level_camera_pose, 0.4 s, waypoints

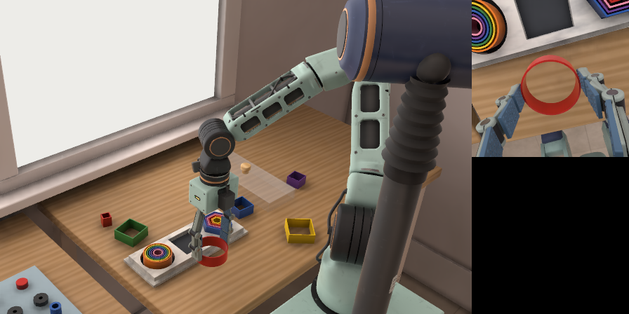R 1 887 1054, 0 100 0, 71 0 70, 74. Base. Camera 970, 3 52 85, 100 -7 0
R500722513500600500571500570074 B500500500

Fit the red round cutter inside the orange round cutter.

R479722516500600500571500570074 B500501500
